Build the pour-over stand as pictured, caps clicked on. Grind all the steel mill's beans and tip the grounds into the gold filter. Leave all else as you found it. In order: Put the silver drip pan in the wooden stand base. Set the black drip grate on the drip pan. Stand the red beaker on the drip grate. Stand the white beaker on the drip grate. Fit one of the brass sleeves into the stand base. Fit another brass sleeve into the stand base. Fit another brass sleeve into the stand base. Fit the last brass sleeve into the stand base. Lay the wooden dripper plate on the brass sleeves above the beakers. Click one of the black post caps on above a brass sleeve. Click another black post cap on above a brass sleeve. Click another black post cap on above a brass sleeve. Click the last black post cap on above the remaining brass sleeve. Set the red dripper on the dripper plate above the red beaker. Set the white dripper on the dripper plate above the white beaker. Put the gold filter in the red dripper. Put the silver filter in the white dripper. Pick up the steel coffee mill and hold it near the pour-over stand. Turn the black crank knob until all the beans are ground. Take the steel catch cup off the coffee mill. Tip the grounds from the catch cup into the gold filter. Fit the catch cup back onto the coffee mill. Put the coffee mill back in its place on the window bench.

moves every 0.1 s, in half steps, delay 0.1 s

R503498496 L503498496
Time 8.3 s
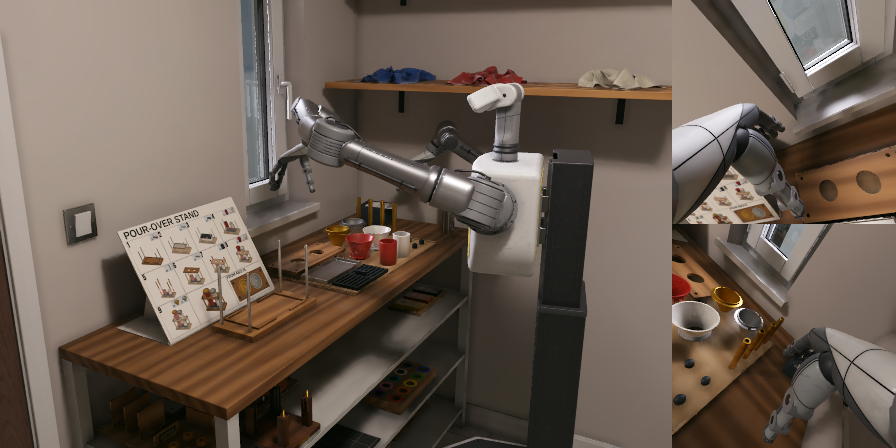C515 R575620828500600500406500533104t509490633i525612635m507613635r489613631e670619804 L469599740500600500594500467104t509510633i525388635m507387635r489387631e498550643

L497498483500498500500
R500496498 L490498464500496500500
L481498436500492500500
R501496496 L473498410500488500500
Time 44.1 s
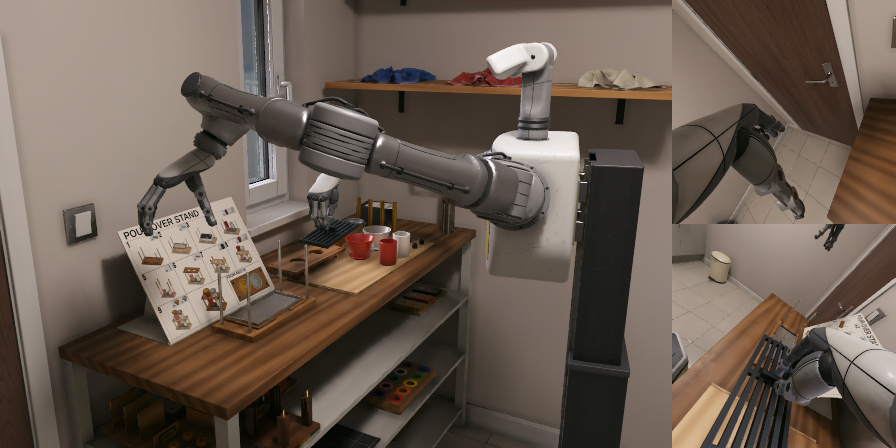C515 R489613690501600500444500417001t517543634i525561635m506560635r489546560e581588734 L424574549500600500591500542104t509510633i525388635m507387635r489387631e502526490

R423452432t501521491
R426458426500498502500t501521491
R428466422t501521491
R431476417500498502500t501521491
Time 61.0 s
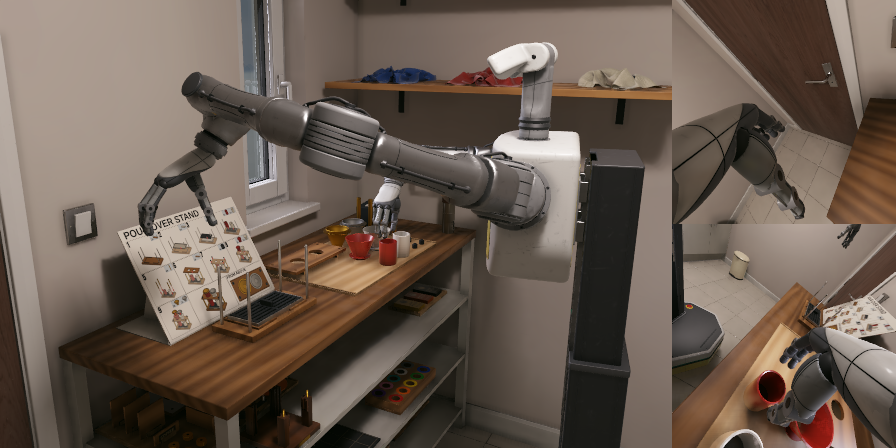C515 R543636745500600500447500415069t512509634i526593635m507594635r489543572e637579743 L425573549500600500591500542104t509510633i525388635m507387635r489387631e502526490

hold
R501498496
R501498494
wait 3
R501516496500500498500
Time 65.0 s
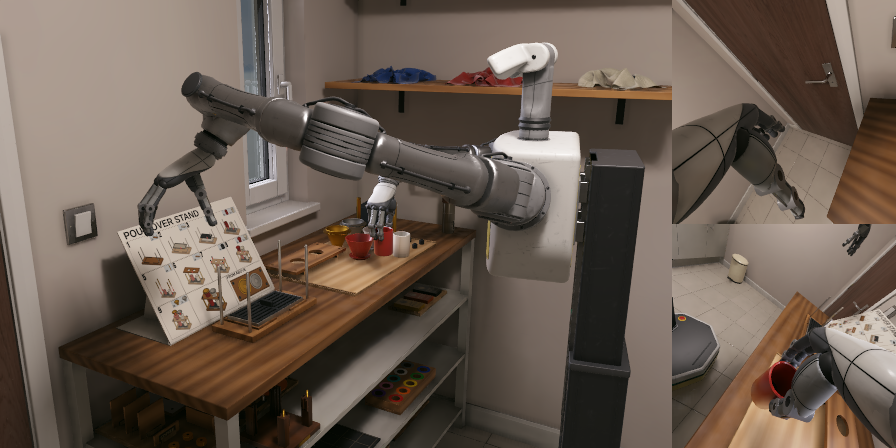C515 R536628710501600501447501415049t513517634i525583635m506583635r489547560e634578744 L425573549500600500591500542104t509510633i525388635m507387635r489387631e502526490

R447480395t502532492
R443482398t502532492
R438484402t502532492
R434484405500502502500t502532492
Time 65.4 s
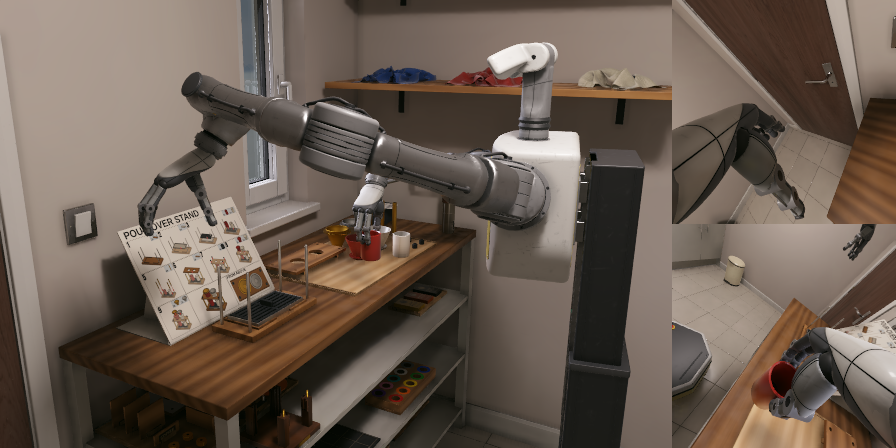C515 R522624686501600501447501415049t513517634i525583635m506583635r489547560e612588742 L425574549500600500591500542104t509510633i525388635m507387635r489387631e502526490

R431484407t502532492
R429486410t501532492
R424486413t501532492
R421488417t501532492
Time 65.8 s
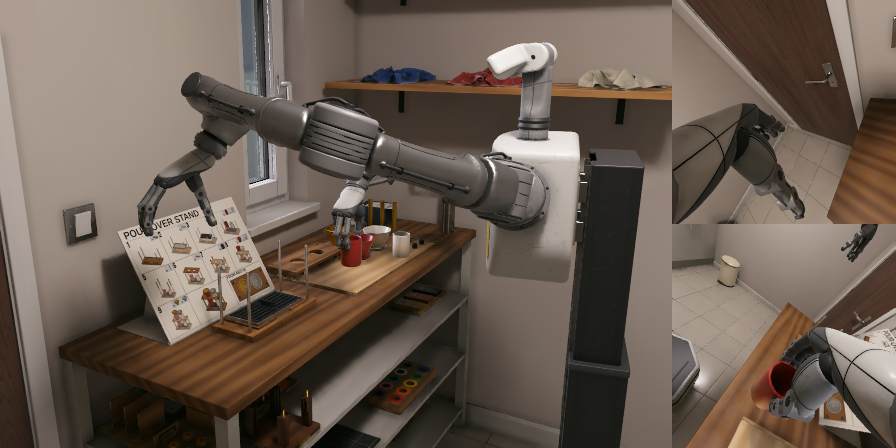C515 R509622669501600501446501416049t513517634i525583635m506583635r489547560e594593737 L425574549500600500591500542104t509510633i525388635m507387635r489387631e502526490

R417488420t501532492
R414490426t501532492i499483497
R411492431t501532492
R408494435t501532492
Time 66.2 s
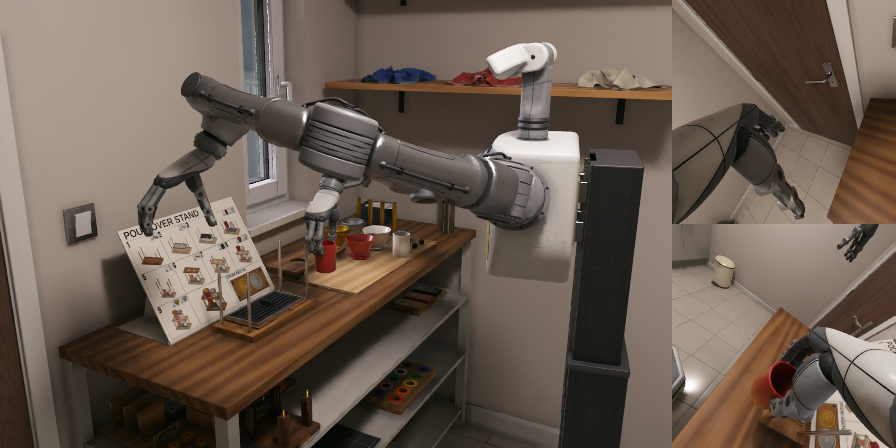C515 R488620651502600501446501416049t513517634i526583635m507583635r489547560e566595723 L424574549500600500591500542104t509510633i525388635m507387635r489387631e502526490

R403496440t501532492
R400498446t501532492
R399502452t501532492
R397508460t501532492
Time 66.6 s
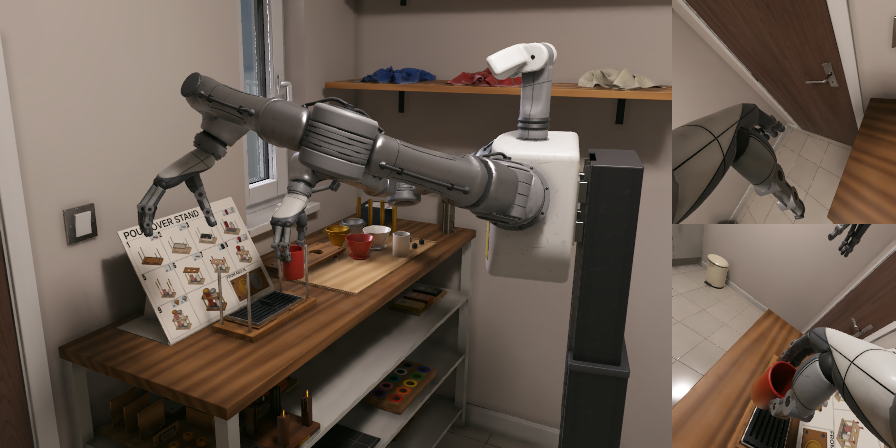C515 R467620638502600501447502415049t513517634i526583635m507583635r489547560e548592707 L424574549500600500591500542104t509510633i525388635m507387635r489387631e502526490

R398516470t501532492
R416528481t501532492
R437538491t501532492
R465546500t501532492
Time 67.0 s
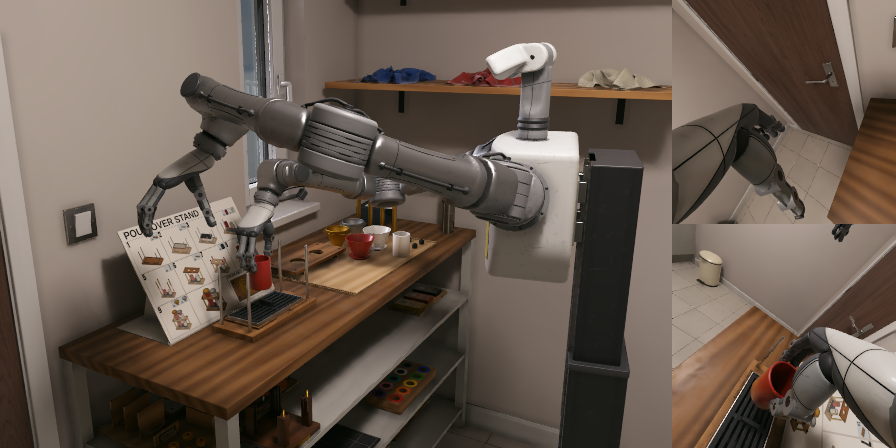C515 R449625632502600501447501416049t513517634i526583635m507583635r489547560e537590693 L424574549500600500591500542104t509510633i525388635m507387635r489387631e502526490

R489552504t501532492
R501544506t501532492
R503530505t501532492
R504514503t501532492
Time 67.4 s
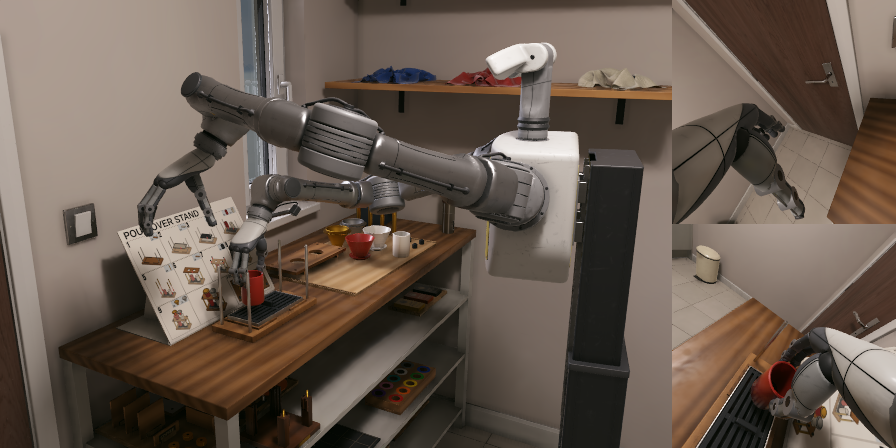C515 R447634633501600501446501416049t513517634i526583635m507583635r489547560e537593691 L425574549500600500591500542104t509510633i525388635m507387635r489387631e502526490

R504506503t501532492
R504502503t501532492
R504502503t501532492
Rt501532492
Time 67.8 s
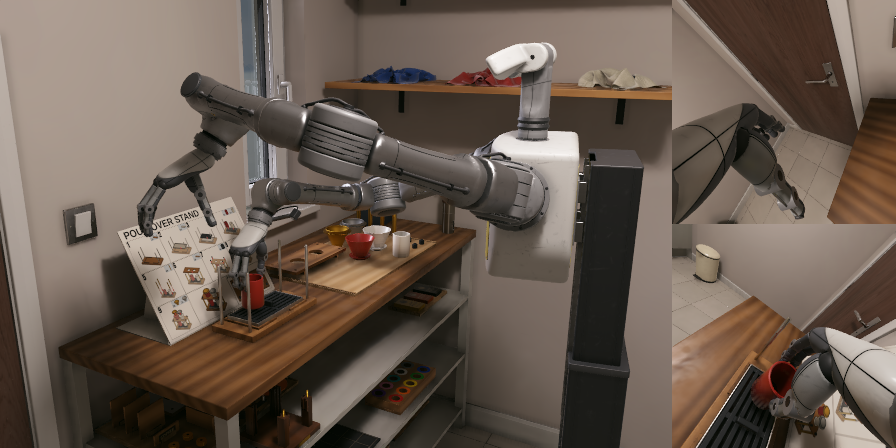C515 R447636633501600501446501416049t513517634i526583635m507583635r489547560e538595691 L424574549501600500591499542104t509510633i525388635m507387635r489387631e502526490

R504500501t501532492
Rt501532492
Rt501532492
Rt501532492
Rt501532492
Rt501532492
Rt501532492
R503496505t501532492
Rt501532492
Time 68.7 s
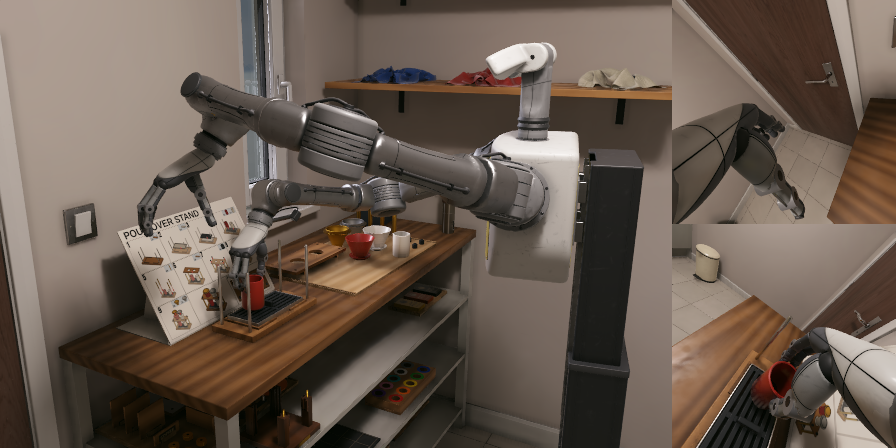C515 R447636633501600501446501416049t513517634i526583635m507583635r489547560e538595690 L424574549501600500591499542104t509510633i525388635m507387635r489387631e502526490

Rt501532492
Rt501532492
Rt501532492
Rt501532492
R506504501t501532492
R506514499498500500500t501532492
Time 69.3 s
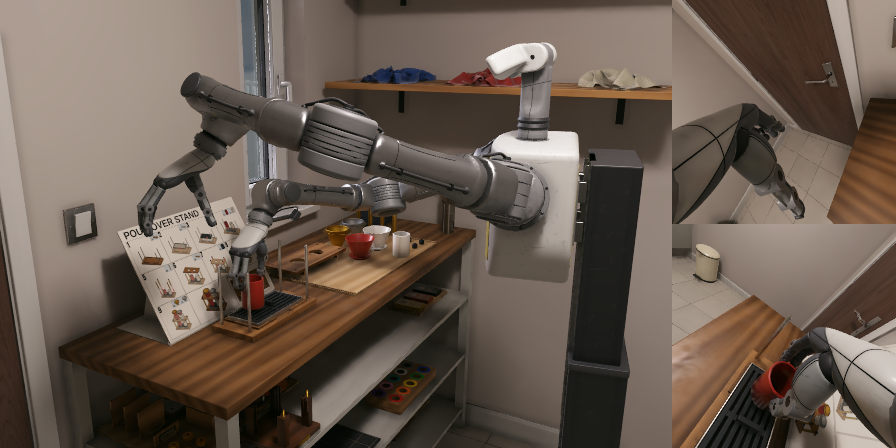C515 R447637633501600501446501416049t513517634i526583635m507583635r489547560e538595691 L424574549500600500591499542104t509510633i525388635m507387635r489387631e502526490

R506520499t501532492
R504514501t501532492
R502508500500500502500t501532492
R502504500t501532492
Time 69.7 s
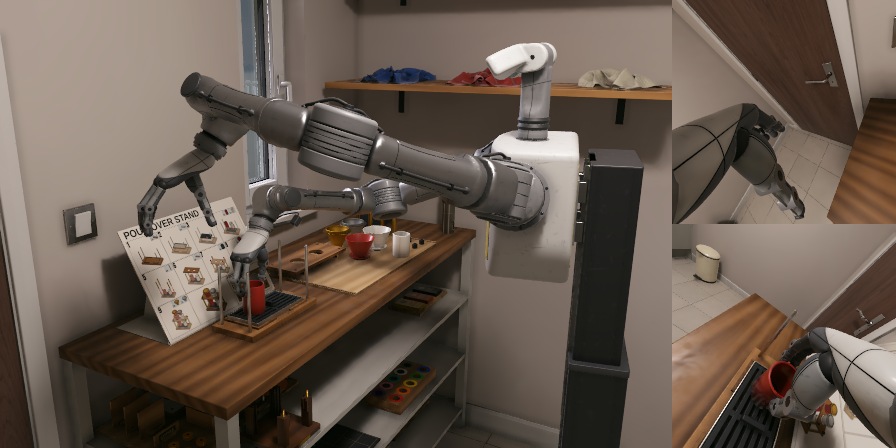C515 R447640633501600500446500416049t513517634i526583635m507583635r489547560e539597690 L424574549501600500591499542104t509510633i525388635m507387635r489387631e502526490

Rt501532492
Rt501532492
Rt501532492
Rt501532492
Rt501532492
Rt500517497i499491499m500492498
Rt500501500i500499500m500499500
Rt500499500i500501500m500501500
hold
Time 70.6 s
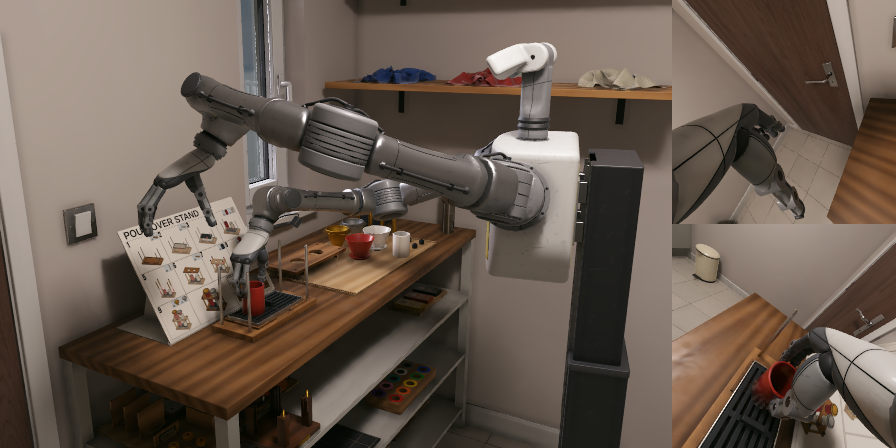C515 R447640633500600500446500416052t513516634i526584635m507584635r489547560e539597690 L424574549500600500591499542104t509510633i525388635m507387635r489387631e502526490

Rt500501500i500501500m500501500
Rt500499500i500501500m500501500
Rt499496500i500505500m500505500
R504498501t499493500i500508500m500508500r500498505
Rt499495500i499506500m500506500r500497507
Rt500498500i499502500m500502500r500497507
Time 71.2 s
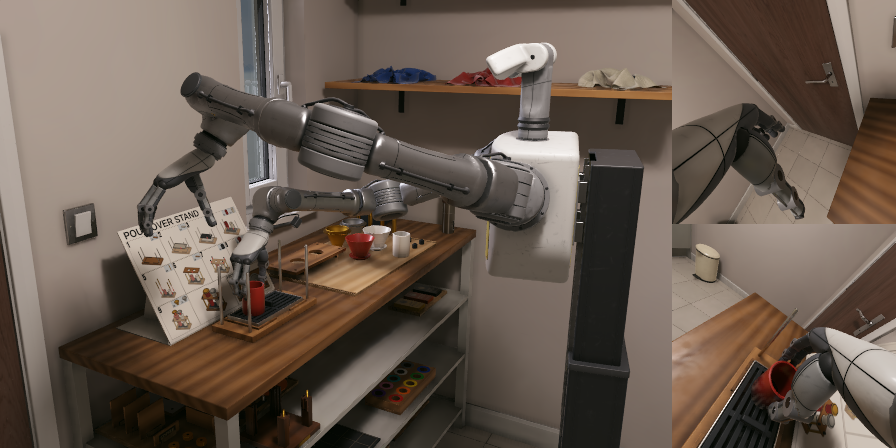C515 R447641633500600500446500416062t512511634i526590635m507590635r489546562e539598690 L424574549501600500591499542104t509510633i525388635m507387635r489387631e502526490

R504486501t500501500r500499505
R504466501r500500504
R503442505t500499500i500502500m500502500
R506424513
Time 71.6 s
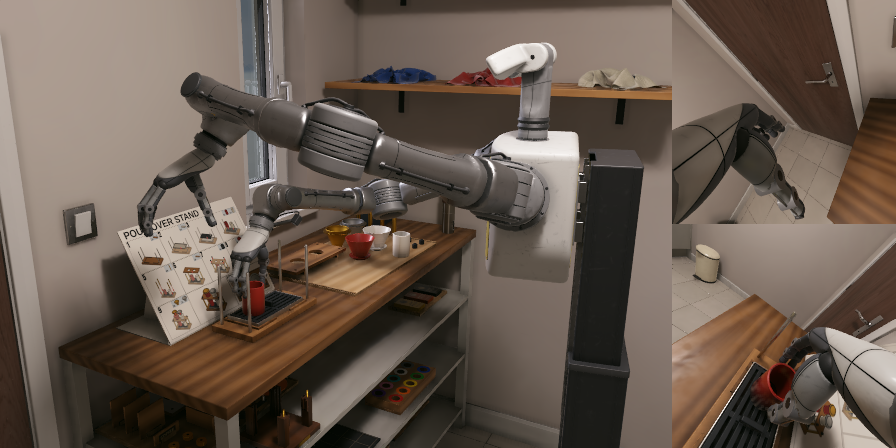C515 R447638633500600500446500416066t512510634i526592635m507592635r489543570e539596691 L424574549501600500591499542104t509510633i525388635m507387635r489387631e502526490

R515420531
R527432556
R537448580
R548464594
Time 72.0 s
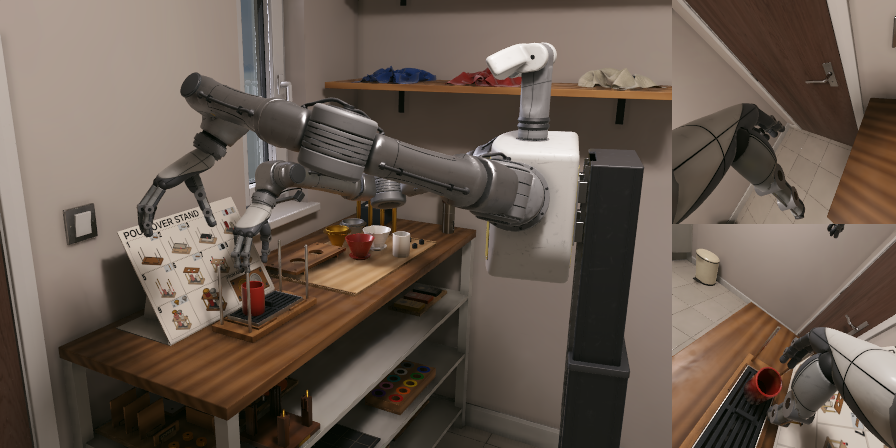C515 R451622641500600500446500416069t512509634i526594635m507594635r489544571e542589701 L424574549501600500591499542104t509510633i525388635m507387635r489387631e502526490

R556478599e552490572
R560488600e555494569
R562494598
R564498599
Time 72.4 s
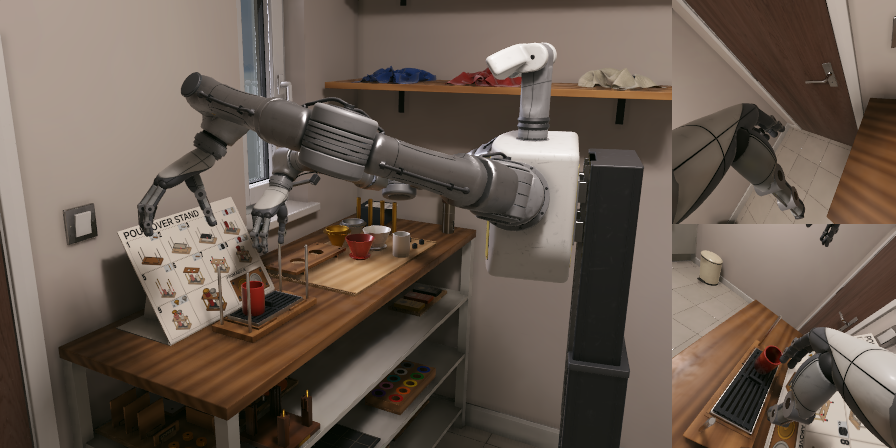C515 R460618659499600500446499416069t512509634i526594635m507594635r489544571e551588713 L425574549501600500591499542104t509510633i525388635m507387635r489387631e502526490

R566500597
R568504597
R570506596
R571508594500498498500
